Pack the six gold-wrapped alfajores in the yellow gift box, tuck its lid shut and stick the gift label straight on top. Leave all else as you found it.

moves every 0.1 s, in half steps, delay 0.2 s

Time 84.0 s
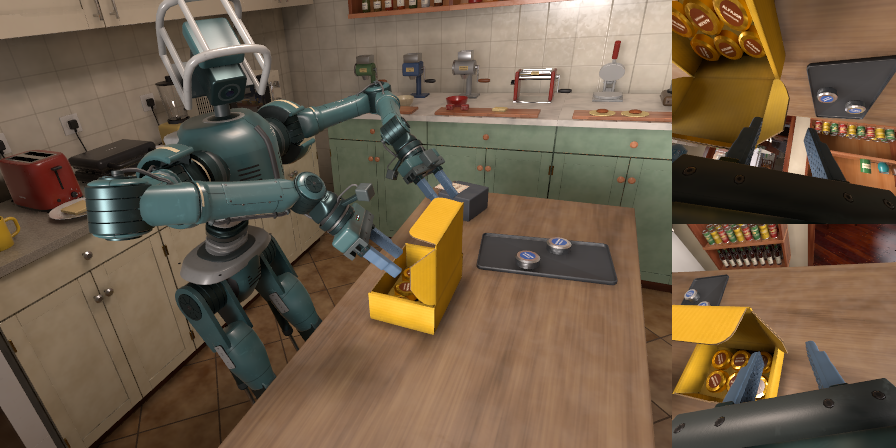C527 R522609427574567492488500401057e419557395 L562611498546567442578500562056e530569604

R528496469454442512504 L541496491534560468503
R531500474453442514500 L538498488535558467500e516484461
R531502480454442512500 L533502487535558467503e516484458
R532506485452442511500 L530506481534558466500e517490454
R532510488452442511500 L527510479534558466500e517494451
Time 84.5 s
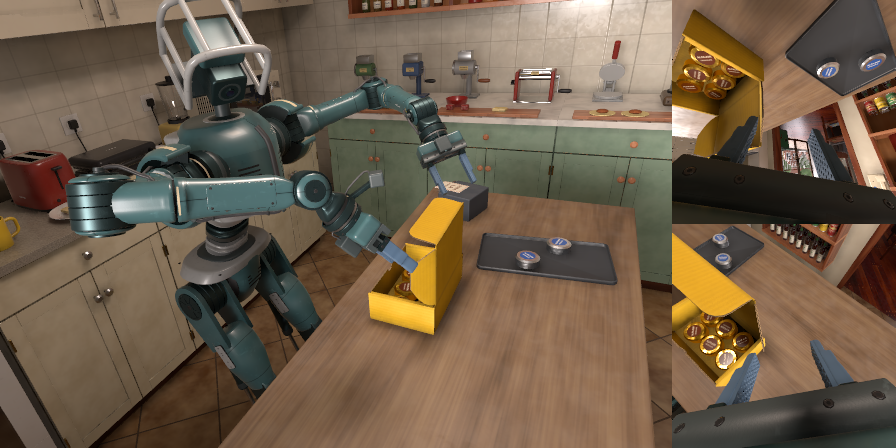C527 R526605418567574506541470414066e418555395 L571607500530574440595470511064e530565603

R534514495452442511500 L521514473535558467500e517492445
R533518502452442511503 L517516472535558467500
R533520505454442510500 L514520469534558466500
R532520507455444511500 L513520471532554467500
R520514505471464509500 L507514480523536477500
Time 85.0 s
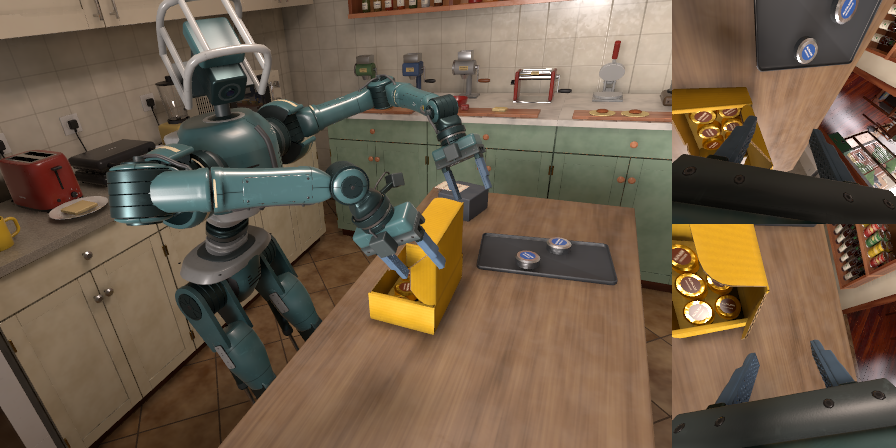C527 R534608416555583504578450464069e431553399 L578609494525583451573450453067e534563590

R509504502487486502500
hold
L499498501500500500500
L500500500
hold
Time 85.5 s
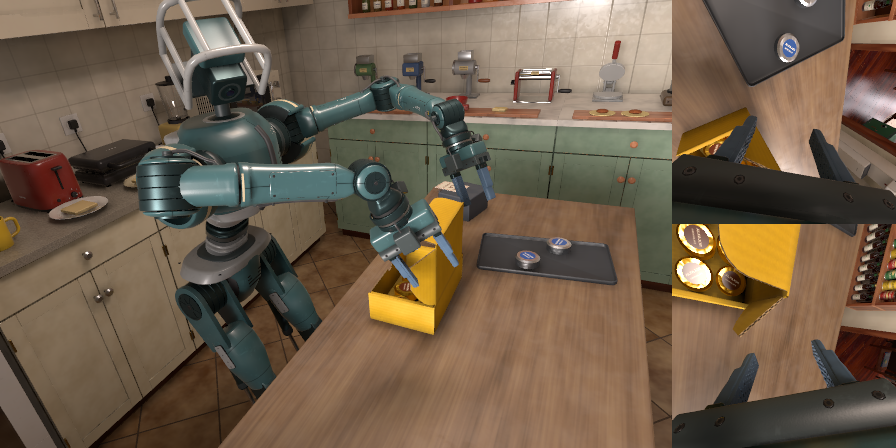C527 R539610417550587500586450497069e439553402 L579612490527587458549450429067e536563582

R500502503 L497500497
R504510520500498500500 L482508490
R508520539 L465518479500498500500
R502518542e515492511 L459516482
R492508536e505488507 L464508489
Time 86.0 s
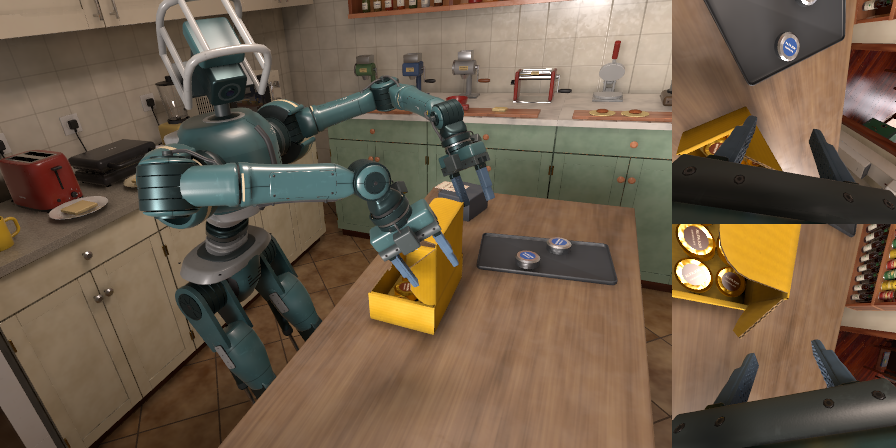C527 R539612420550586500586450497069e441553402 L577613489527587458549450428067e536563581

R486500531e496486504 L467500495
R486498531500498500497 L467500495500500500497
R488500532 L466500493
R486500536500500500500 L464500492
R489502536498500496500 L464500489497500495500
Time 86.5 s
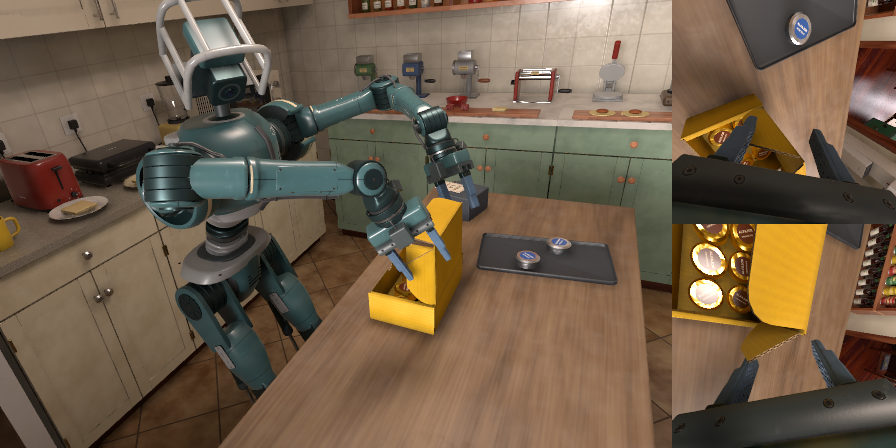C527 R538613428550586500586450498066e441551404 L569615486527587458549450429067e535562581

R492502536495500490496 L465502488495500490497
R493504534494500486500 L467506486492500488500e497490500
R496504534493500483500 L471506485491500486500
R489508528492500482500 L473510494489500482500
R480512520489500479500 L473514506489498479500
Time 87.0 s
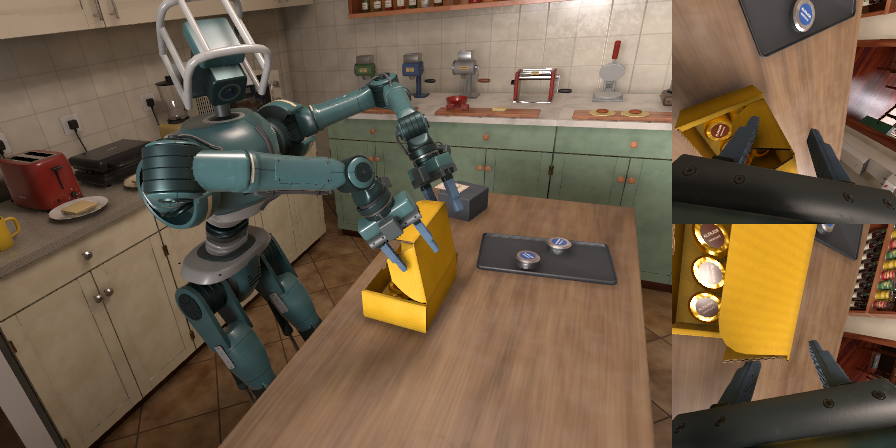C527 R535614437555583497583445500062e441548405 L560615483533583455546445431062e535560582

R474516517489500477500 L473516516487498478500
R473518516489500477497 L473518516486500477497
R474518514489500477500 L474520514487500475500
R475518513489500477500 L475524513489500477500
R477518514492500479500 L475524513491500484497
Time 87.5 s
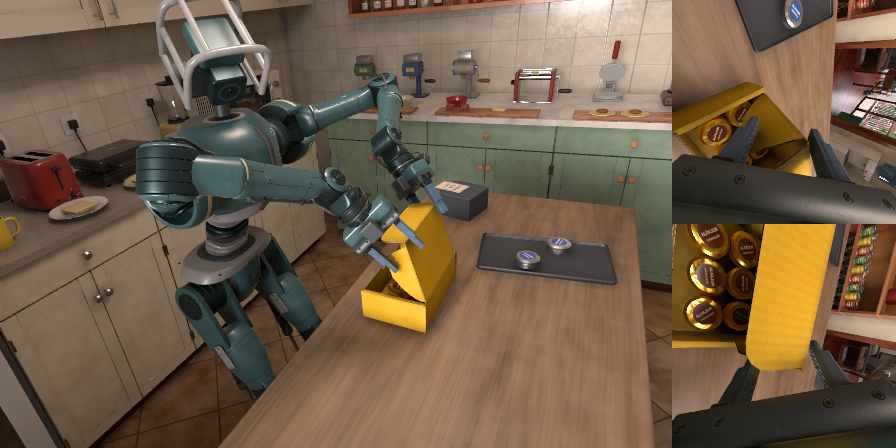C527 R530617442570571490572431507059e439549403 L553618485547570447535430438062e535562586

R475520516495500488496e499544483 L474524514495500490500
R472522513e495540485 L476526518498500496497
R469522507e491530486 L477528523
R470524500e487522488 L483530528
R470524495500500500500e481526485 L489528530
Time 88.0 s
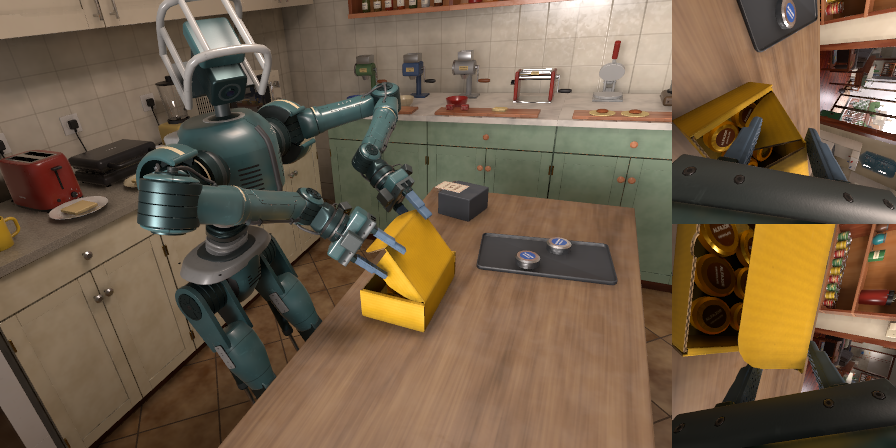C527 R522623446579560485561422512055e438561399 L545623489556559442524421443055e535570590

R478518494e484524491 L495520520
R491506498500500500497 L499508507
L500502503500500500497
L501500501500500500497
hold
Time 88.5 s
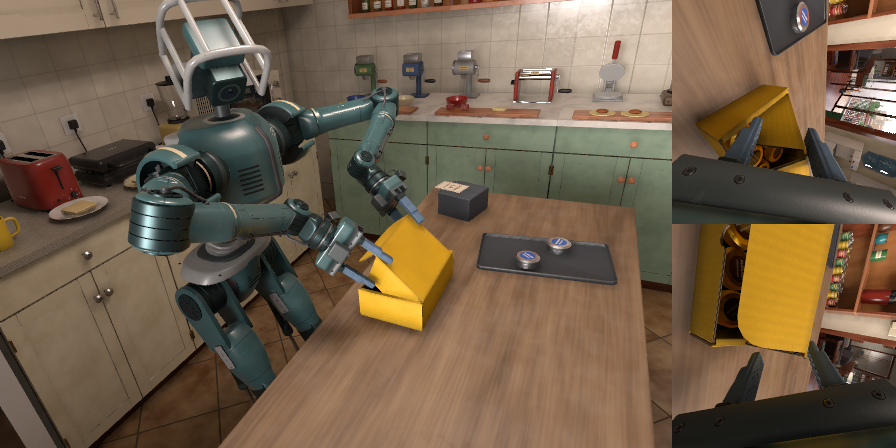C527 R517627445579559485561422512052e435565397 L543628493556559442524422443055e535572593

hold
hold
R495494485503504505508
R490486472506508514517
R487482478513514528500
R487482494518520540514
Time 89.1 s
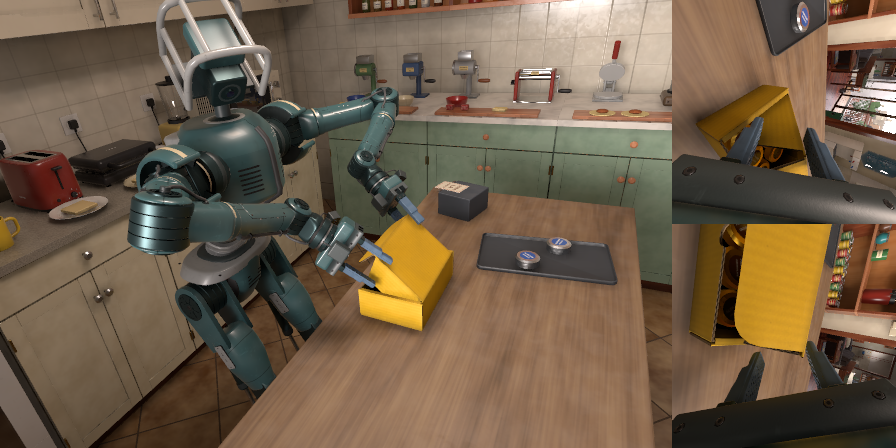C527 R517626444578561485562422511057e434564396 L543628493556559442524422443052e535572593

R485480505521526548500
R484480512524528554510e534444534
R492484527527530557500
R505488542527530557500
R523502564524526554500
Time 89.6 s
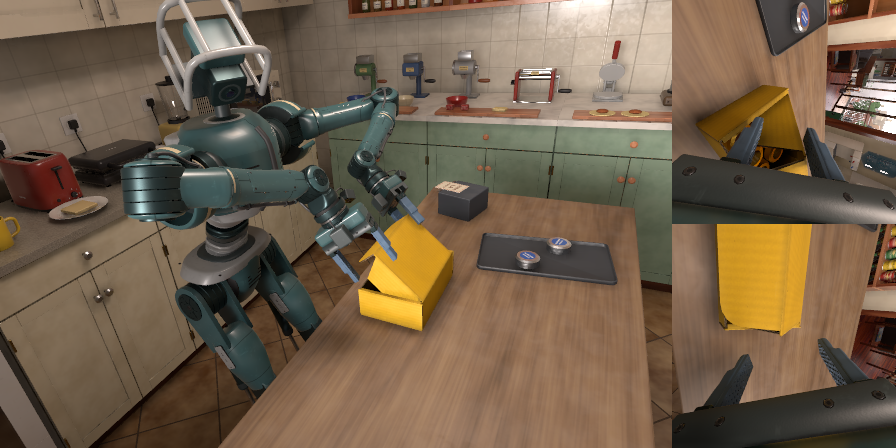C527 R513621442549586485585449486087e435552401 L543628493556559442524422443052e535572593

R540510579524524551500
R547514588523524550500
R547514582521524543500
R531518555514516529500
R516522525508508512494
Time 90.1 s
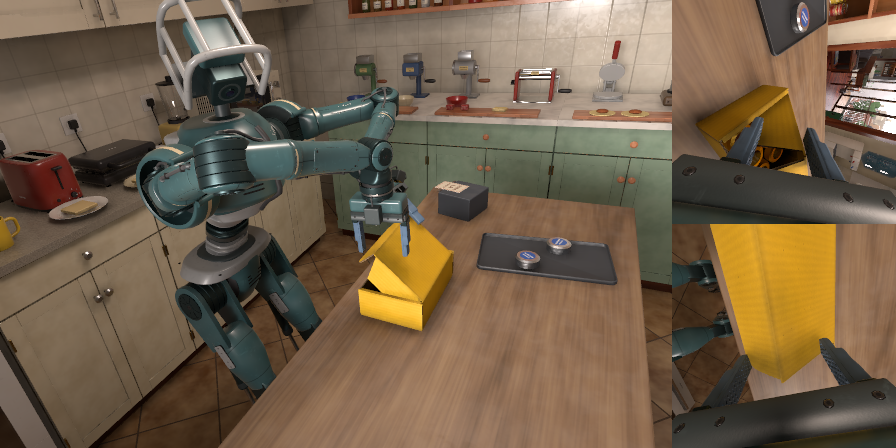C527 R520621458501600500591499458087e460552416 L543628493556559442524422443052e535572593

R504522504
R501518499500502497486 L502500504
R503516497491500486500 L515496522
R505518497484500475487e487476496 L531490544500500500497
R507520495483500468500e484470497 L534492573496498502500
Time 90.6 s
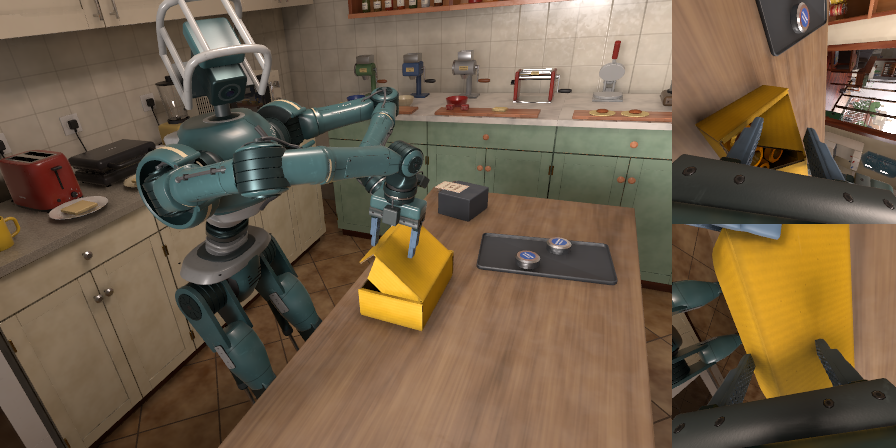C527 R525626466488599507586514452074e469558424 L543628494556559442524422443052e535572593

R505518497483500468491 L528500595495496503497
R503520497483500468500 L524504608495494503497
R499522499484500473497 L523504606495494503497
R497524500487500475500 L523506606493494505496
R494524500490500481500 L524506608492496503500
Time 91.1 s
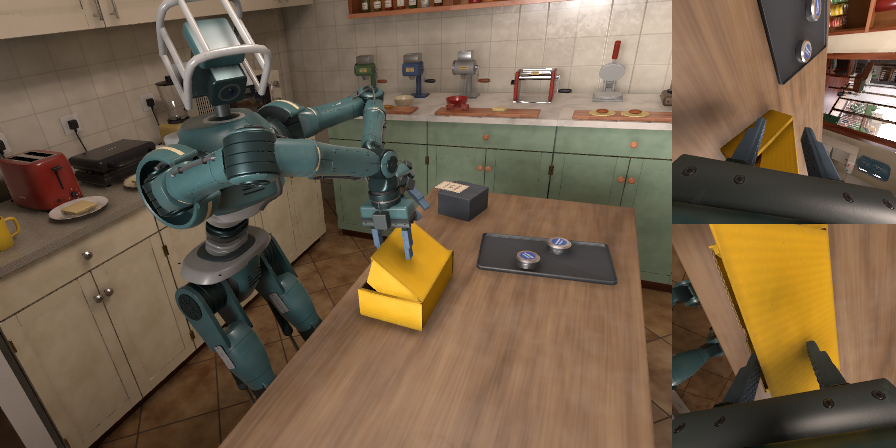C527 R526630465514599492586484452056e466551423 L551627514557559442527420446046e523575617

R493522502492500488500 L524506608493496502497
R493520502 L524504608495494503500
R493520502 L524504608495494503497
R493518502 L524506608495494503500
R494514500502500504500 L524506608495496503497
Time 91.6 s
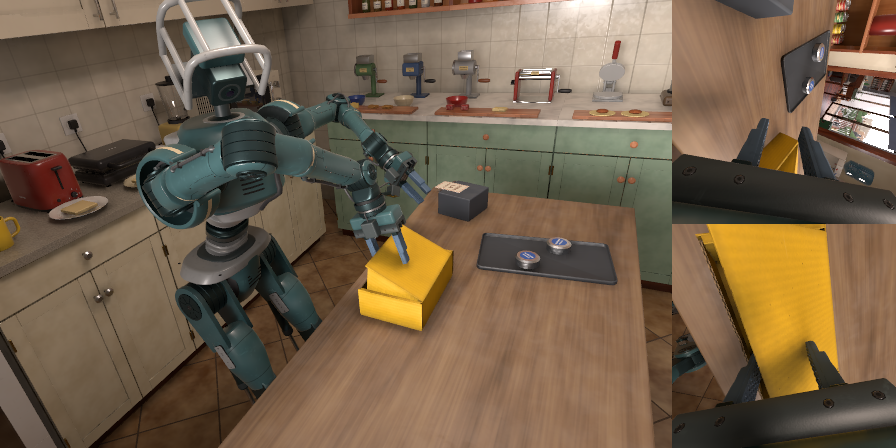C527 R525635466530594484582466454054e466549425 L557628542558557441532418452039e495583641

L524506605495496503500
R499504499 L526504609493494502497e438492512
L526504606493494502500e444510509
L527508602495496503496e455524505
L531516592496498502500e476536500
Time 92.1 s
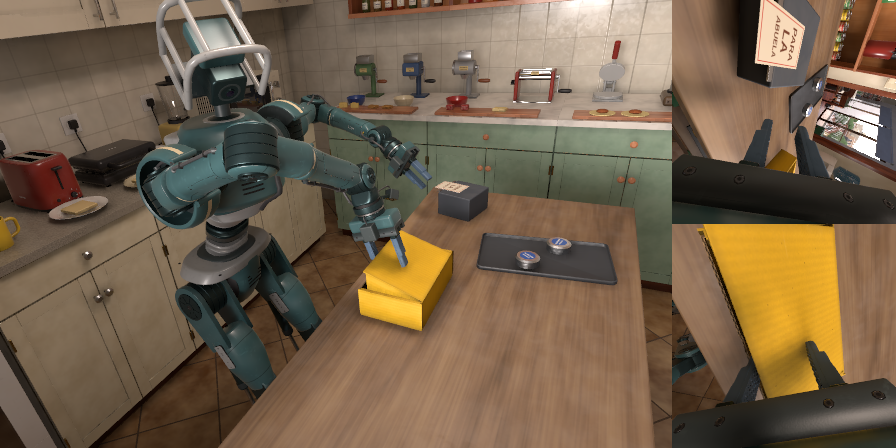C527 R524637466529594484583467454054e466549425 L563630571559555442536417458030e473582648

L539530564497498500500
L542540535
L528528511
L512512505
hold
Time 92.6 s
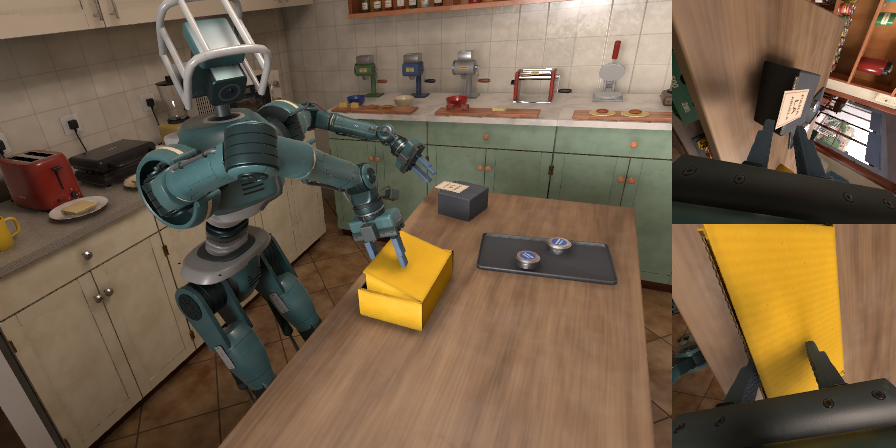C527 R524637466529594484583467454054e466550425 L572636591560554441539416462026e470589648

hold
R493508502503500508503 L504508496
R488512505508500515514 L507514493500498500500
R482514508510500519500 L515512486
R483512507511500518510 L520504480500500500497
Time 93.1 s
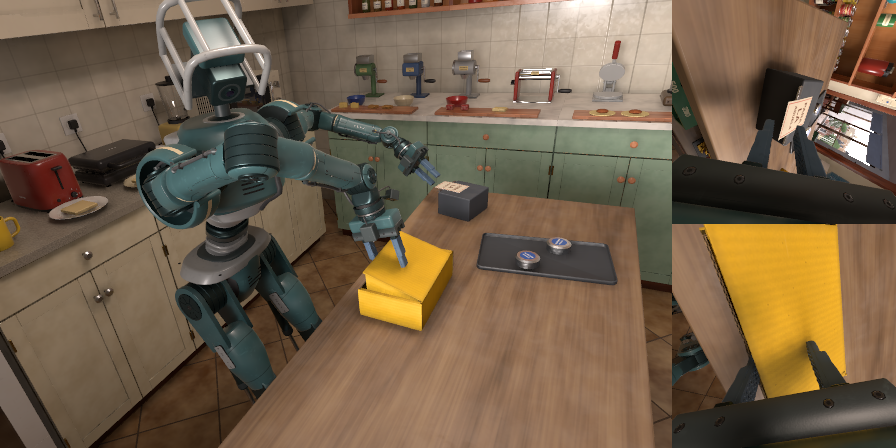C527 R523638467525596487584472454065e466551424 L574639591561554442539416462026e473589647

R485514508511500521500 L519496482
R489514506511500521500 L513492485500500500497
R489514506508500518500 L508492491
R490516505506500514500 L505492494500500500497
R493516505505500510503
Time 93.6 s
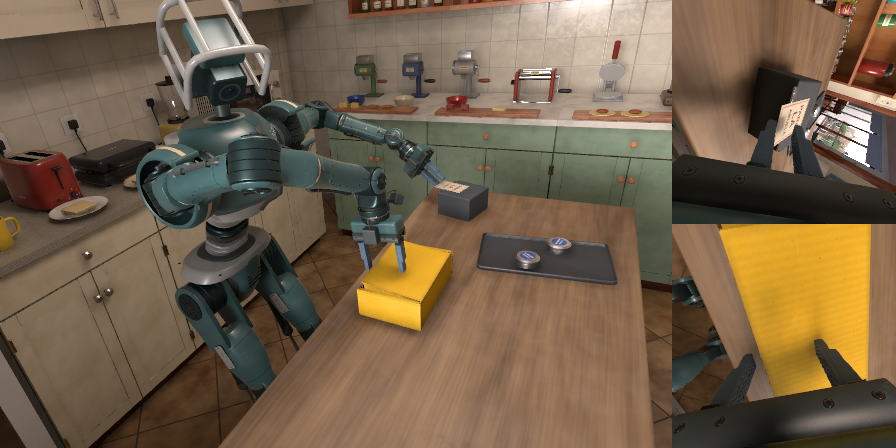C527 R520640468511599494587487452076e467554423 L577638587561554442539416462021e477588646

R495516503505500507500 L501498499500500500497
R496516502503500505500 L500500500
R496520502 L501500501500500500497
hold
R496516502503500505497 L503502500501500501497
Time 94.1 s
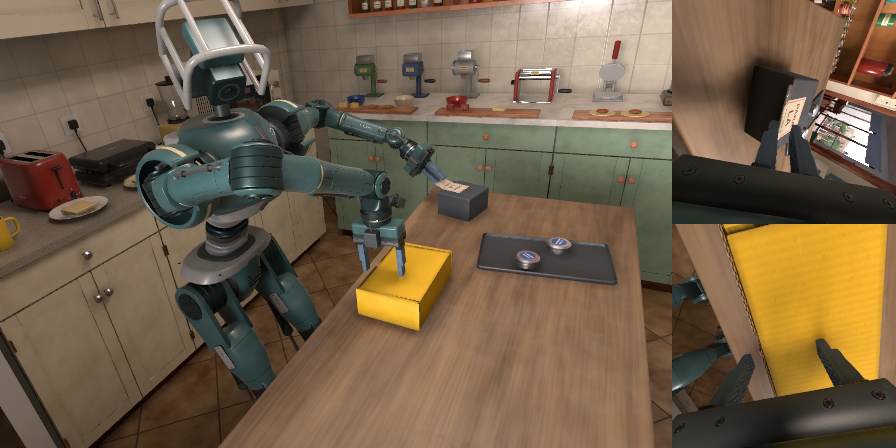C527 R520642469507600497587492452079e468557422 L578637586561554442539416462012e478587646

R496498499 L501502499
R500476492 L501500499500500500497
R511464464503500505500
R525460436502500504460e479492478
R531468420503500505460e479496478
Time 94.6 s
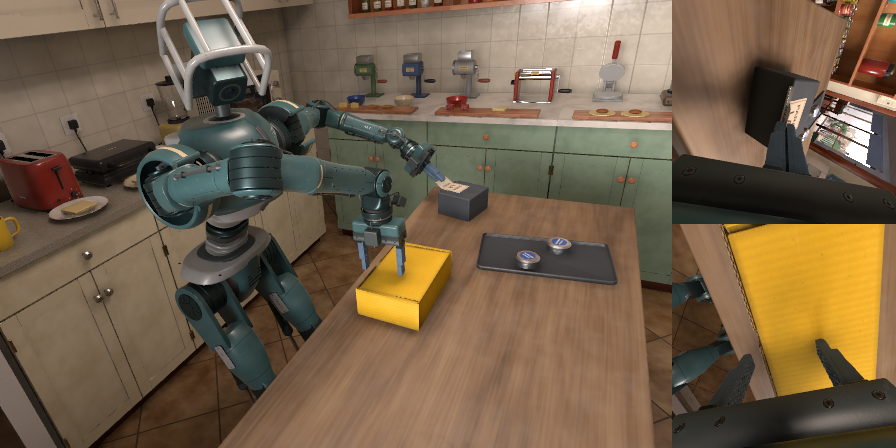C527 R520638466505600498587495452076e466556420 L578637586561554442539416462001e478587646

R534470417502500504460
R532472416502500504460
R530474422502500504460
R520484451501500501460
R508494483500500500500
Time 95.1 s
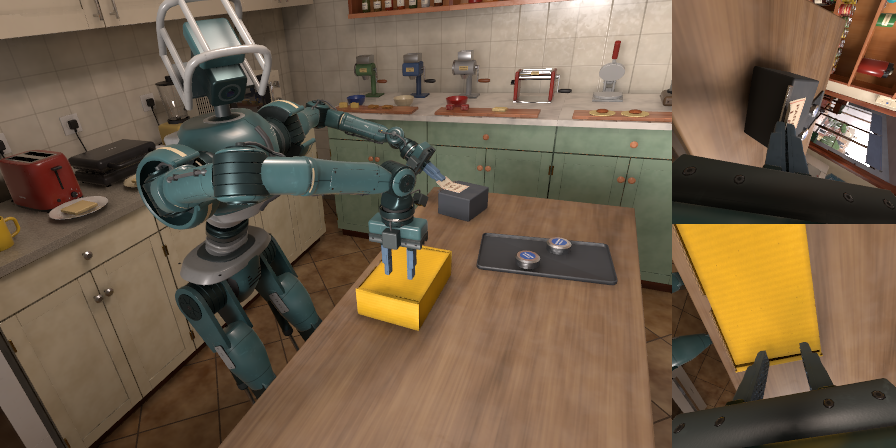C527 R527631447501600500588499452036e462556416 L578637586561554442539416462001e478587646

hold
hold
hold
hold
L503480497
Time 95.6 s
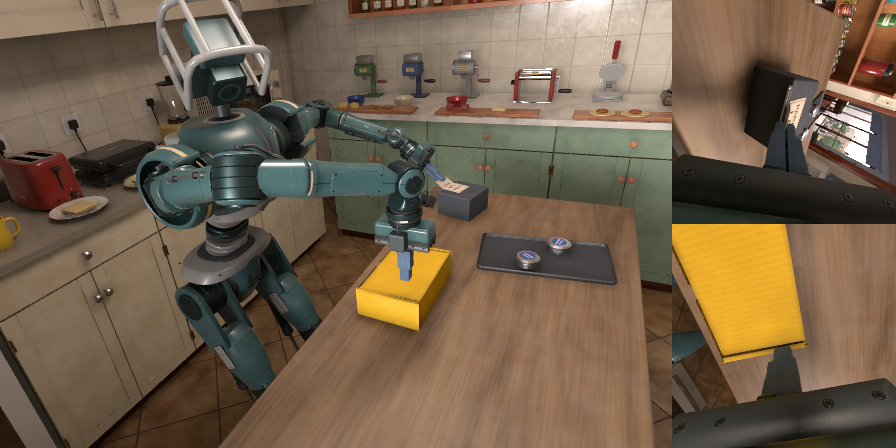C527 R529629443500600500588500452000e461557415 L578637586561554442539416462001e478587646

L507460493
L509444487
L506440481
L491444468499498501500
L473456452499496501500
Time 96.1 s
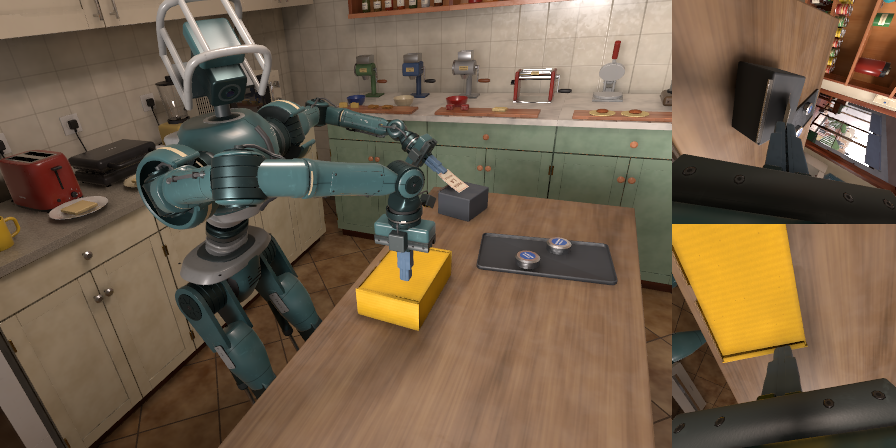C527 R529629443500600500588500452000e461557415 L579627584561554442539416462000e479585646

L462476428501494501500e504488498
L461496409501492501500e522494493
L463506397500492500500e539494489
L463508397500492500500e550498483
L462508399500490500500
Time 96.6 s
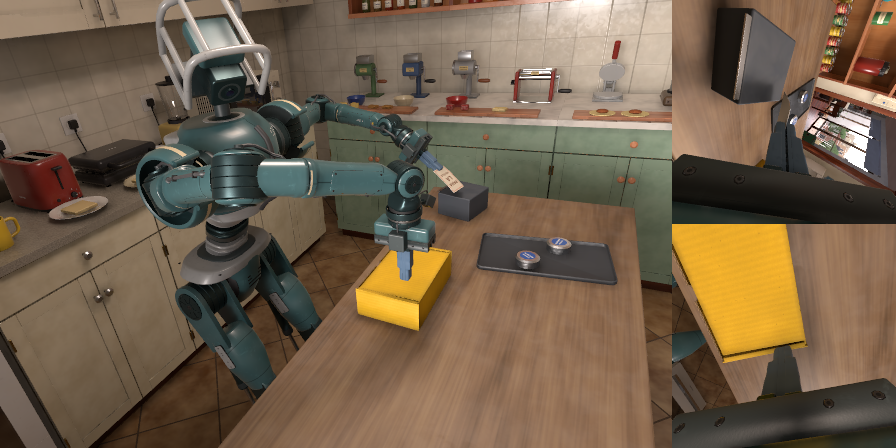C527 R529629443500600500588500452000e462557415 L572621567563555445541417464000e480583646

L463506400500490500500
L465506399500490500500
L465506401499490499500
L463508400499490499500
L463508400500490500500e611482406
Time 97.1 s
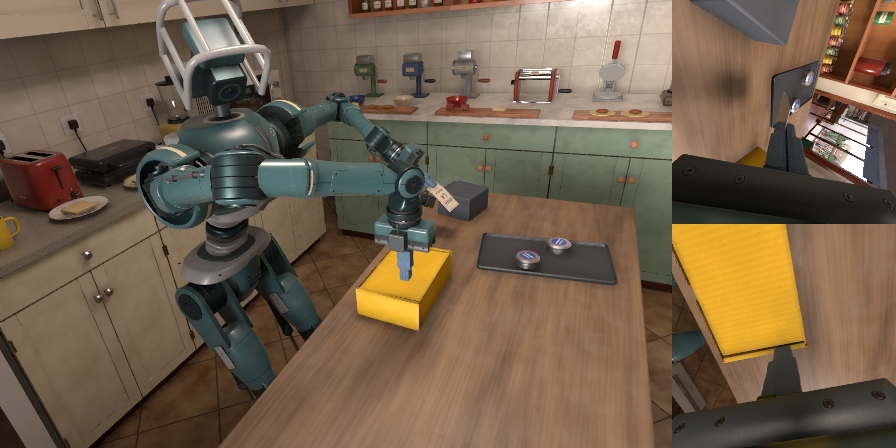C527 R529629443500600500588500452000e461557415 L562623540567555450544416467000e498581639

L463506400500490500500e609480388
L463506400500492500500
L462506402501492501500
L461506403501492501500
L460506410
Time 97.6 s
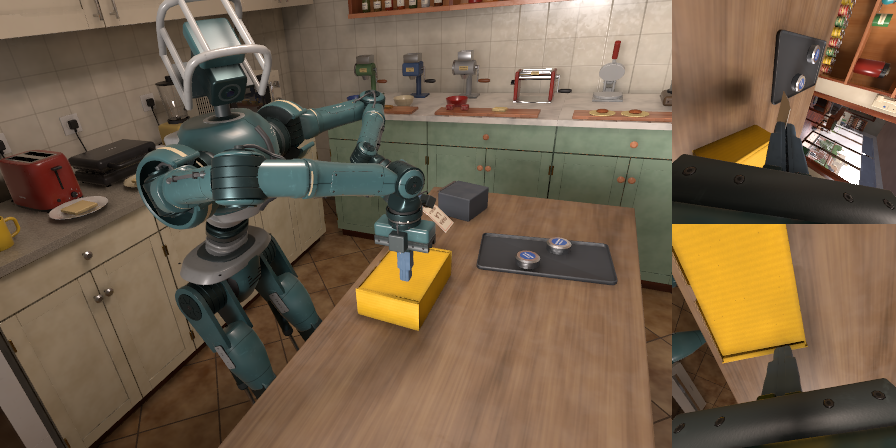C527 R529630443500600500588500452000e462557415 L552625514571554455546416471000e525577614

L457506413500498500500e534506378
L457504419e520504381
L456504420500498497500e515508387
L456506423e504512391
L456506423500500500500
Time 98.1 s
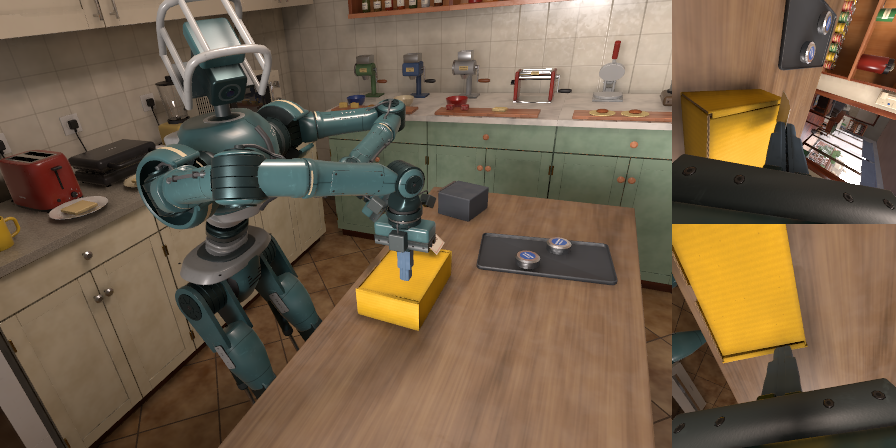C527 R529629443500600500588500452000e461557415 L542626491572555458547416473000e538579580

L458504424
L459504429
L473504455
L491500484
hold
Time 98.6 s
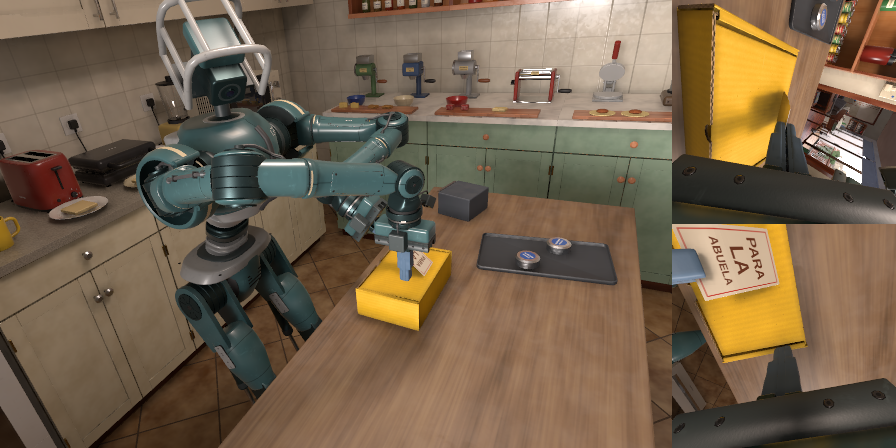C527 R529630443500600500588500452000e462557415 L531627472573555459547416473000e536582554

hold
hold
hold
R510502519 L499502501
R518506537 L496506502
R523508550 L495512503e500498497
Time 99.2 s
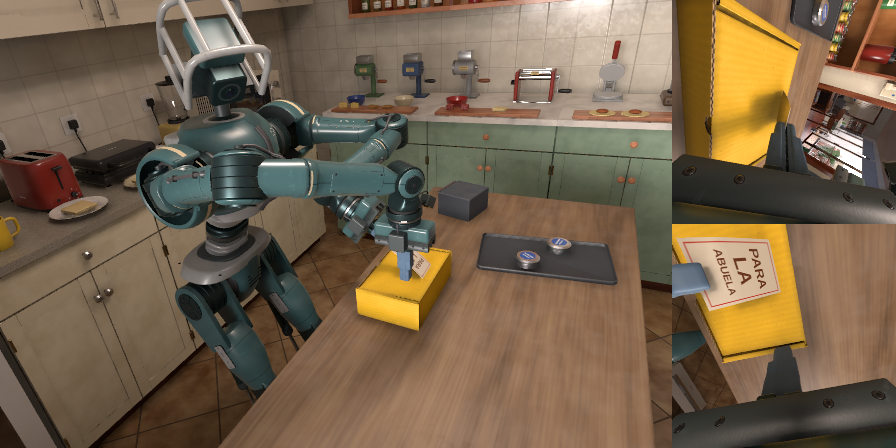C527 R529629443500600500588500452000e462557415 L530627471573555458547416473000e536582551

R524506548500502500500 L493516505e498494493
R522506547 L490518505e497490489
R521508546 L489522506e497494489
R521510543 L489522506e497494489
R518518540 L491526508e497496489
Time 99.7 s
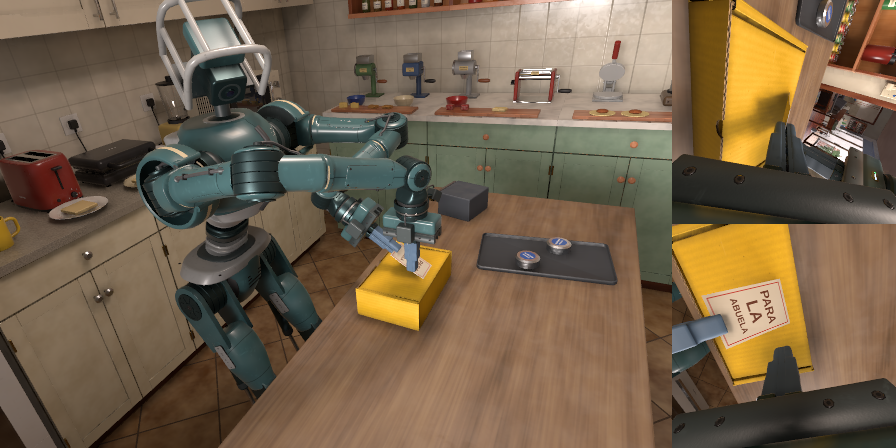C527 R535631455500600500587500451000e470559425 L528631472573555458547416473000e535581550

R517528532 L493526505e494500486
R513532525 L495524503e497498489
R508522512 L496516502
L499506501
hold
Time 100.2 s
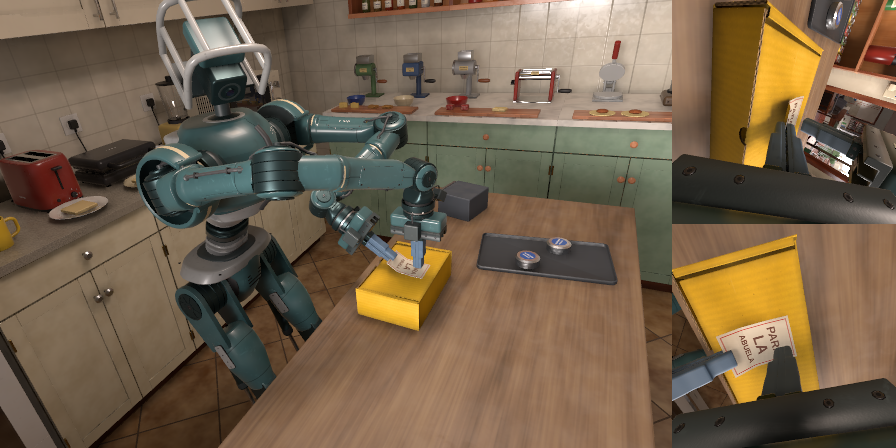C527 R539636463500600500587500451000e475562430 L526637473573555458547416473000e534581547

hold
R500516500
R501530499 L500500500500500500513
R501528499 L504494498
R500510500 L503490500500500500512
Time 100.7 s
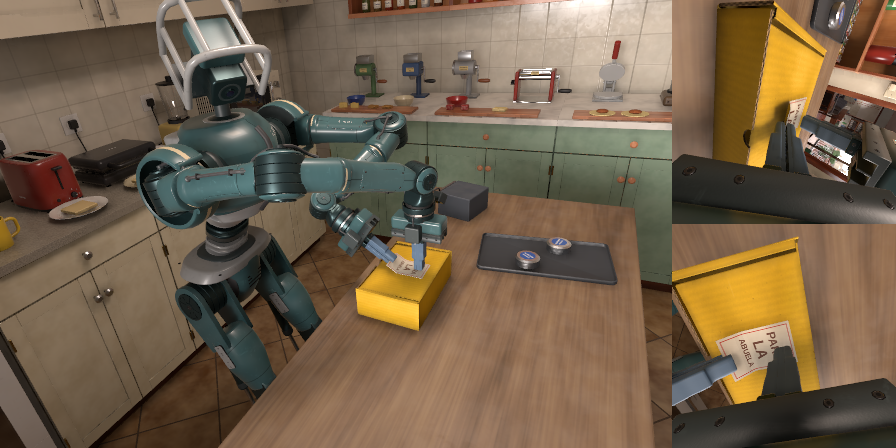C527 R539638464500600500587500451000e475564430 L526638473573555458547416473001e534581547

R501498499 L488490511
R496486502e500500497 L475490528503500503507e499482499
R474484514e488478489 L492480551508498509500e509464535
R452492527 L519468568511498518507e517454583
R462510522 L538460580510500522500e515452618
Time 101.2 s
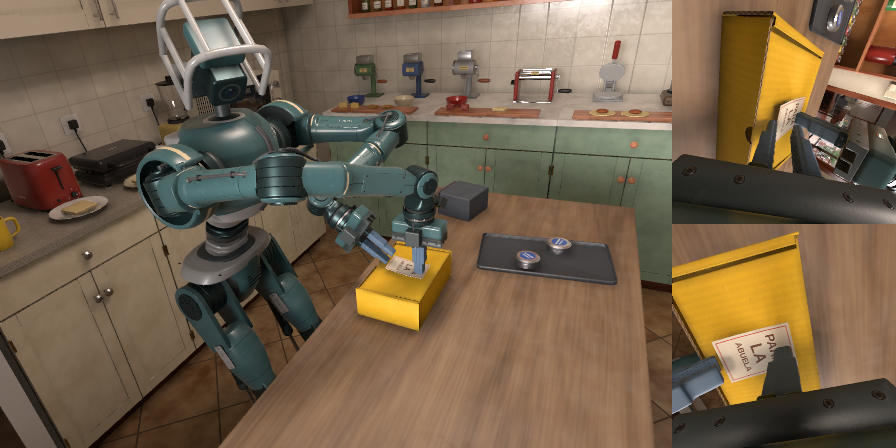C527 R539640464500600500587500451000e475565430 L524636476572555458548417472022e535579547

R485526508 L541462580511500523507
R499522501 L541462580514500523500
R500508500 L540462579514500523507
R500498500 L541462580513500522500
R496486502 L543460578513500522507
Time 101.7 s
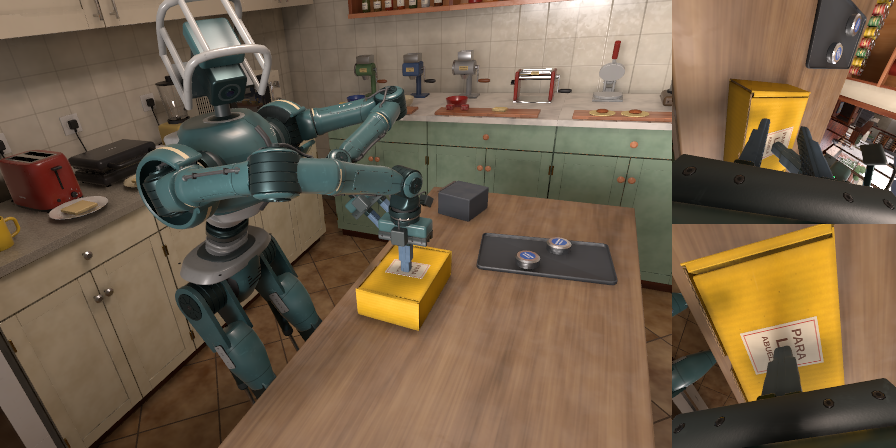C527 R532641467501600500587499451000e474562428 L532626495561571465562430465036e537567575

R474484514 L540458579513500522500e462480603
R453490525 L537460573511500521500
R463512520 L522476547508500515500
R488526508
R500524500
